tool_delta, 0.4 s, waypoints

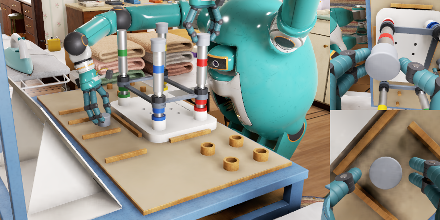R -196 470 1213, 32 94 -10, -24 -2 -97, 64, tips 0 -41 145, 12 40 147, -12 40 147. L 108 222 1199, 0 99 11, -86 5 -50, 34, tips 0 25 144, 12 -27 146, -12 -26 146. Base. Camera 516, 0 35 94, 100 0 0

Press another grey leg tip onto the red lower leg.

R499500506500500500499t500499500i500501500m500500500 L499499473500500500529t500516501i500487500m500485500 B500500500
